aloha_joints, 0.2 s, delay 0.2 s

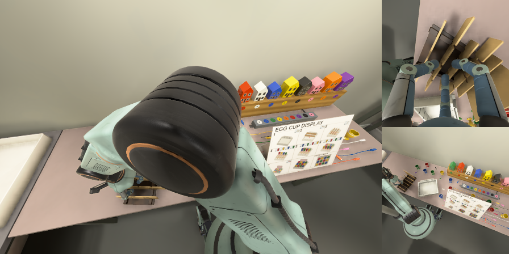R joints -60 29 106 -13 41 81, 220 421 90, 0 -1 -100, 98 -19 0, 30, tips 0 -23 146, 20 12 146, -20 11 146. Torso joints 246. Base. Camera 47 196 685, 59 -11 -80, -18 -98 0
[-1.054, 0.506, 1.848, -0.222, 0.724, 1.411, 0.21, 0.000, -0.023, 0.146, 0.020, 0.012, 0.146, -0.020, 0.011, 0.146, 0.246, 0.000, 0.000, 0.000]

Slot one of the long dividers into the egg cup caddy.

[-1.045, 0.565, 1.852, -0.239, 0.661, 1.424, 0.13, 0.000, -0.017, 0.146, 0.014, 0.007, 0.147, -0.014, 0.008, 0.147, 0.246, 0.000, 0.000, 0.000]
